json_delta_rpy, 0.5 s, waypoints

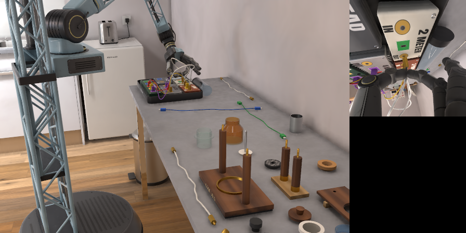R 704 223 94, 4 -67 -74, 95 -21 24, 0, tips 0 -13 158, 30 95 176, 0 7 161, -30 95 176. Base. Camera -250 -1659 599, 41 85 -33, 90 -44 -3

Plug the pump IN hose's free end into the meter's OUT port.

{"arm": {"position": {"x": 0.4, "y": -1.1, "z": -10.0}, "rotation": {"roll": 0.0, "pitch": -0.1, "yaw": -0.1}, "thumb": {"thumb_x": 0.0, "thumb_y": 4.0, "thumb_z": -2.0}, "index": {"index_x": 0.0, "index_y": 1.9, "index_z": -0.9}, "middle": {"middle_x": 0.0, "middle_y": -6.8, "middle_z": -4.0}, "ring": {"ring_x": 0.0, "ring_y": 2.0, "ring_z": -1.0}}, "base": {"forward": 0.1, "left": 0.0, "turn_left": 0.0}}
